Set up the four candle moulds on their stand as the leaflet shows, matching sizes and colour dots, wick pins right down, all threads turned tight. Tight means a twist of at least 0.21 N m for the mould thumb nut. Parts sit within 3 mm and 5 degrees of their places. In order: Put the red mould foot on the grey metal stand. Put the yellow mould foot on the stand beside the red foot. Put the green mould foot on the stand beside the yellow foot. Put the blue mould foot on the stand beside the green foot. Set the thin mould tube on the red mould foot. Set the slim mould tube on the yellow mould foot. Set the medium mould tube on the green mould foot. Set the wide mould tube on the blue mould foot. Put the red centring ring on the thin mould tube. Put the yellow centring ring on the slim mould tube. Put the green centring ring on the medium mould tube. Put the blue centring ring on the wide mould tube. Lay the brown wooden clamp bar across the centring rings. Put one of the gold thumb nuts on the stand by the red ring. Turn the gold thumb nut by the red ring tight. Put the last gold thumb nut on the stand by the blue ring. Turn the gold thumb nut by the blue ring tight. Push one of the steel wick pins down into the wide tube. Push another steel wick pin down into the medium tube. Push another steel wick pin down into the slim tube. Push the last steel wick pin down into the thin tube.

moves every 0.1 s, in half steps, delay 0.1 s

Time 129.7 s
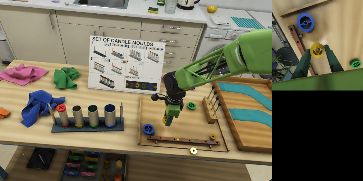C543 R550671384500600500503500600043e587527310

R449414502
R430428500500498500500
R417442500500496500500
R404460501500496500500
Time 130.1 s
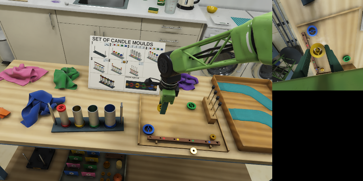C543 R539651384500600500503500600043e585521302

R400476500500496500500
R397488500500496500500
R397496500
R397498500500496500500
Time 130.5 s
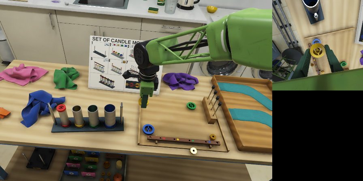C543 R517645385501600500499500600043e574525301

R397500500
R396500499500496503500
R394500501500496503500
R397500500500496500500
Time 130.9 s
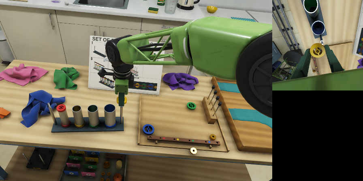C543 R494644385500600500497500600043e560534303

R396500499
R396498499502496501500
R396500502
R397506500500496503500
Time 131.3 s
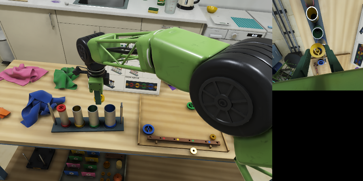C543 R471644385501600500494500600043e546546304

R403516500
R426540499500498500500
R452562501500498500500
R476556502
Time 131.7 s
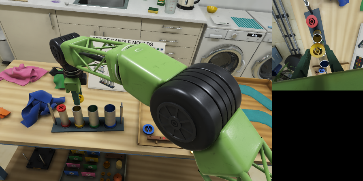C543 R450648385501600500492500600043e532561307

R493534500
R501514498
hold
hold
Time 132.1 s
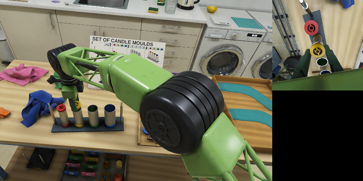C543 R447657385500600500491500600043e529566308

hold
hold
R502504501
R500508503
R500510503
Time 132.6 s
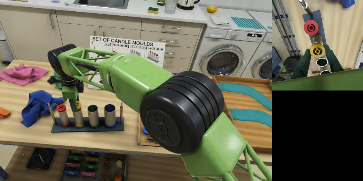C543 R447658385500600500491500600043e529566308

R500510500
R501510498
R500512500
R500512500
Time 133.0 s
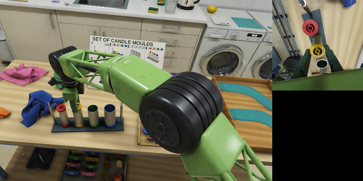C543 R447660385500600500491500600043e529567309

R500510500
hold
hold
R500502500500500500513
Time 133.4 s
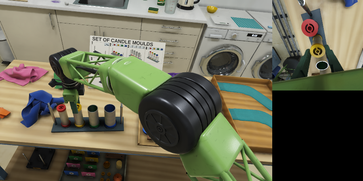C543 R447661385500600500491500600043e529567309

hold
hold
hold
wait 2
R500486500
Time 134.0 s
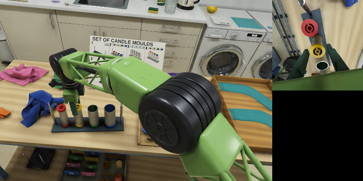C543 R447662385500600500491500600056e529567309

R500468500
R504442501
R515424504500504500516
R536414509500510500500
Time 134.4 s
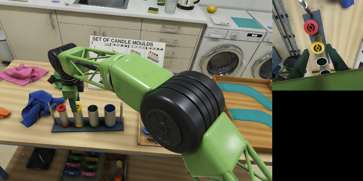C543 R448655385500600500491500600056e530565308

R556422515500516500500
R579450522500522500500
R595476526500526500500
R600500527498528499500
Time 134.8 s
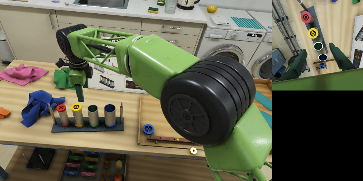C543 R460639388500600500503500600072e539554307

R600514527498528499500
R600520527500528500500
R602518527501528498500
R601520526501528498500
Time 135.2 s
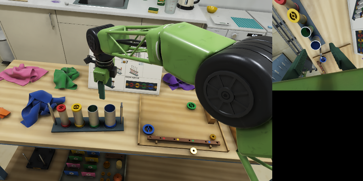C543 R482641394499600500525500597072e553544309

R600522527500528500500
R601520526500528500500
R600520527498528499500
R600518527498526499500
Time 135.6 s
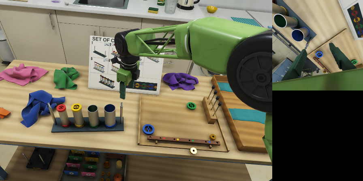C543 R505646400500600500545500589072e565538312

R601520528500526500500
R601520526501528498500
R601520526501528498500
R600520527500528500500
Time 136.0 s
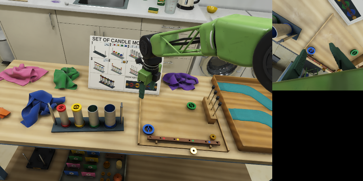C543 R528650406500600500563500578072e577535315

R600520527500528500500
R600522527500528500500
R600520527500528500500
R601520526498528499500
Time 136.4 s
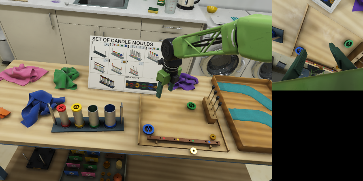C543 R550655412499600500579500562072e589534320

R600522527500528497500
R600522527501528498500
R598524526500526500500
R594536525500524500500
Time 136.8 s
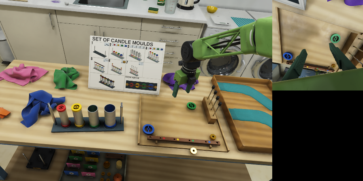C543 R572660418500600500590500543072e601534324

R583552522500524500500
R558568516501516498500
R534576508501508498500
R513562502500504500500
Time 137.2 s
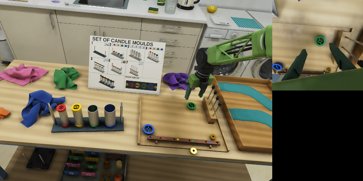C543 R590671422500600500596500528072e610539331

R506536502500502500500
R500516500
hold
hold
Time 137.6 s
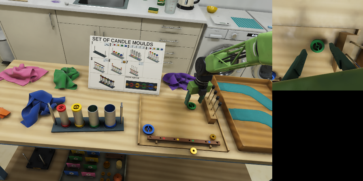C543 R592680423500600500597500526072e610543336

hold
R500508500
R500514500
R500526500
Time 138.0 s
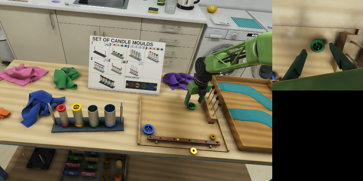C543 R592681423500600500597500526072e610544336

R500532500
R500528500
R500518500
R500508500
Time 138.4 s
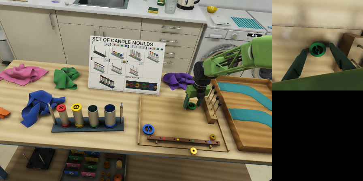C543 R592687423500600500597500526072e610547338

hold
hold
hold
R500500500500500500466
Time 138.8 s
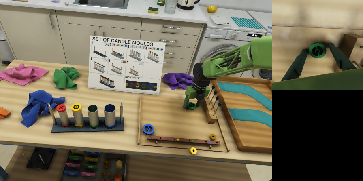C543 R592688423500600500597500526072e609547339

hold
hold
hold
hold
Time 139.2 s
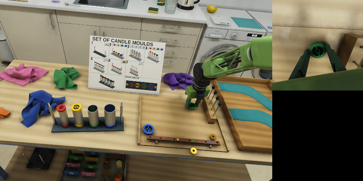C543 R592688423500600500597500526049e609547339

hold
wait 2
R500488500
R499472502
R492446497500498500500
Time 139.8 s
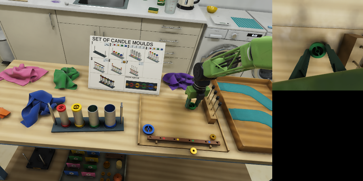C543 R592687423500600500597500526049e610547338

R482430494500494500500
R460424487500488500500
R436434482500482500500
R418450476500476500500
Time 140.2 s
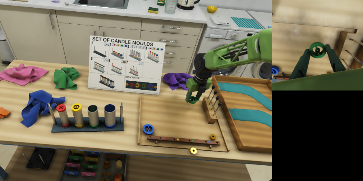C543 R588673422500600500595500531049e608540332

R409464474500472500500
R408474473498472499500
R406474472498472499500
R406474472499470502500
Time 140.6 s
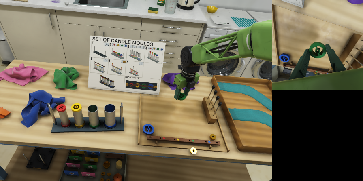C543 R568664416501600500587500549049e598536325

R405474474500470503500
R405474474500472500500
R404474471500472500500
R406474472500472500500
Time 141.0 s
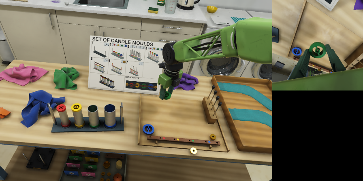C543 R547658410500600500574500567049e587535320

R406474472499472502500
R405474474499472502500
R408476473500472500500
R406474472500470500500
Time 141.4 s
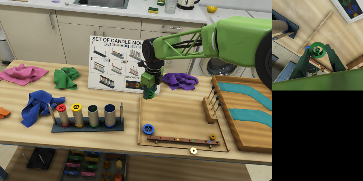C543 R525652404500600499557500582049e576535315

R404474471500470500500
R406476472500472500500
R405476474500472503500
R405476474499472502500
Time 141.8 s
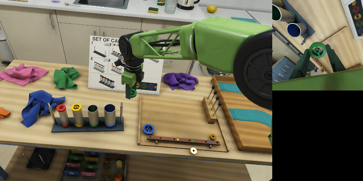C543 R504646398501600500537500593049e565538310

R406474472500472500500
R406478472500472500500
R406486472500472500500
R411514476499472502500
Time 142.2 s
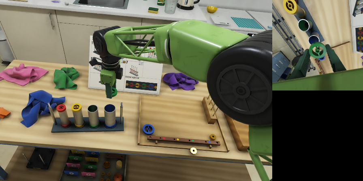C543 R483640391501600500516500599049e553542307

R421540478500476503500
R446564485502484501500
R472570491500492500500
R490556497
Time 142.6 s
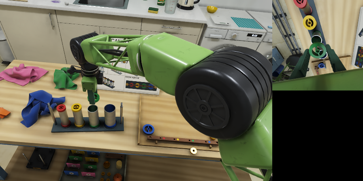C543 R466648387501600500498500600049e542551307

R498536499
R501516498
hold
hold
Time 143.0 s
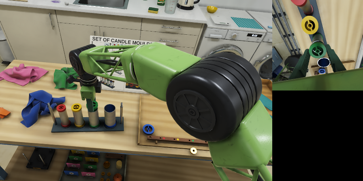C543 R465657386500600500497500600049e540554308

hold
R499502502
R499506502500498500500
R502508501
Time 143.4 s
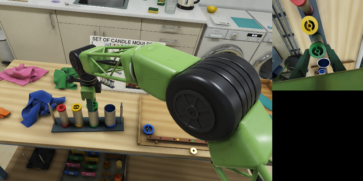C543 R465657386500600500497500600049e540554308

R502508501
R500510500
R498512499
R500510500
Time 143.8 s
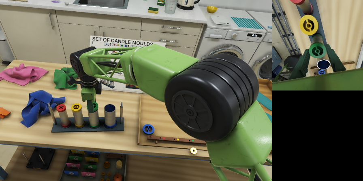C543 R465660386500600499496501600049e540555309

R500508500
R500506500
hold
hold
R500502500500500500513
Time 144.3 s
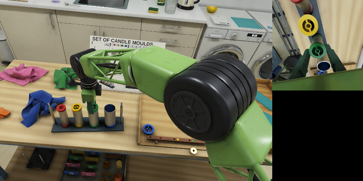C543 R465661387500600500496500600049e539556309

hold
hold
hold
hold
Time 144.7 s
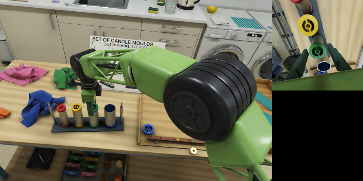C543 R465661387500600500496500600062e539556309

hold
R500488500
R503474500
R508450499500502500500
R516436499500506500510
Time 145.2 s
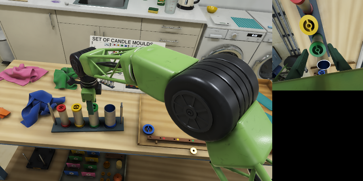C543 R465659386500600500496500600062e540555308

R541436496500512500500
R568450493500518500500
R586472492500524500500
R593494492500526500500
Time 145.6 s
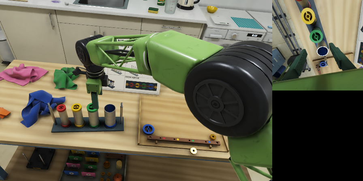C543 R474646386500600500505500600072e548545305

R596506492500528500500
R597506490500528500500
R597508490498526499500
R596512492498526499500
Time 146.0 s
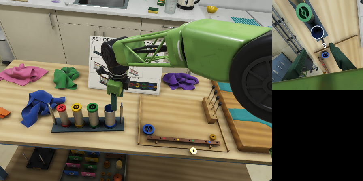C543 R495646384499600500526500596072e561533302

R593522492500526500500
R589532492500526500500
R580548493498524499500
R570564493500520497500
